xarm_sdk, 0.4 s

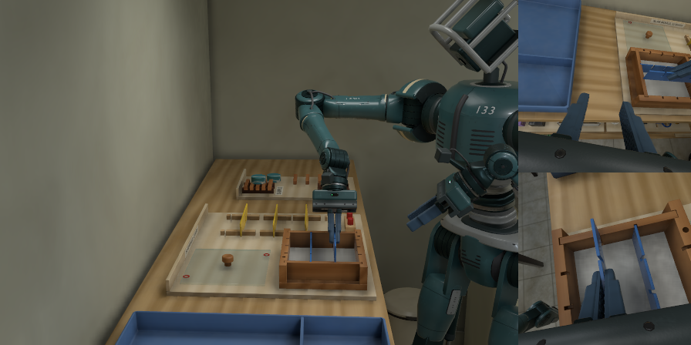R 465 -96 106, 36 45 -82, 78 -62 0, 3. L 489 185 240, 50 -57 -65, -75 -66 0, 40. Base. Camera 1451 1065 702, -53 -80 -27, -83 55 -2
right.set_servo_cartesian([465.1, -95.9, 105.5, 180.0, -34.8, 51.6])
right.set_gripper_position(24)
left.set_servo_cartesian([488.8, 185.1, 239.8, 179.9, -49.7, -48.4])
left.set_gripper_position(312)
base.move(0.0, 0.0, 0.0)

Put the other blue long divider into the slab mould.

right.set_servo_cartesian([465.1, -95.9, 95.9, 179.9, -34.7, 51.5])
right.set_gripper_position(1)
base.move(0.0, 0.1, 0.0)
